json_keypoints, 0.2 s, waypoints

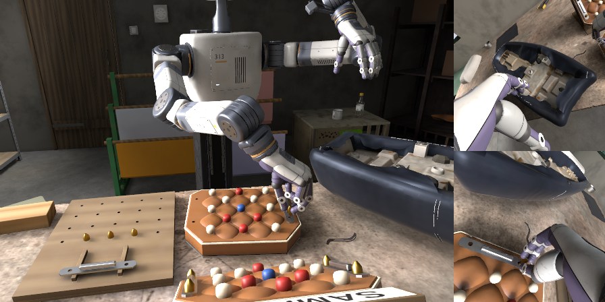R 745 -129 73, 0 0 -100, 53 85 0, 5, tips 15 35 125, 24 56 125, 7 55 126, -10 41 60, -21 40 54. L 541 188 311, 0 0 -100, -100 0 0, 96, tips 15 12 123, 21 -106 124, 4 -106 125, -13 -107 122, -28 -104 102. Base. Camera 1253 -477 436, -86 35 -36, 38 92 -2
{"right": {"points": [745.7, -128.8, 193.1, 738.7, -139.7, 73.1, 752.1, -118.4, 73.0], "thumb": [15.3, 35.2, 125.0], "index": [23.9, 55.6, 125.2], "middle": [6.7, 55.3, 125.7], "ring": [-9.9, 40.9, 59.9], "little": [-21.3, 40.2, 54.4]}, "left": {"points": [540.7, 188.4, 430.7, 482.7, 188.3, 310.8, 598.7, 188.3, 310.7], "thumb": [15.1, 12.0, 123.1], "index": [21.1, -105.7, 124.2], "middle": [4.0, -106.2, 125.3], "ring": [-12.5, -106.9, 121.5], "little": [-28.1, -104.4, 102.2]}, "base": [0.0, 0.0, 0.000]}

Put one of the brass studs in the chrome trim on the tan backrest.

{"right": {"points": [746.0, -127.7, 183.7, 740.4, -136.5, 63.7, 751.1, -119.6, 63.6], "thumb": [15.1, 41.9, 122.3], "index": [23.2, 53.2, 123.9], "middle": [6.3, 52.5, 123.8], "ring": [-10.0, 41.1, 59.6], "little": [-21.0, 40.2, 54.4]}, "left": {"points": [541.2, 188.7, 430.4, 483.1, 188.6, 310.5, 599.1, 188.7, 310.4]}, "base": [0.1, 0.2, 0.000]}
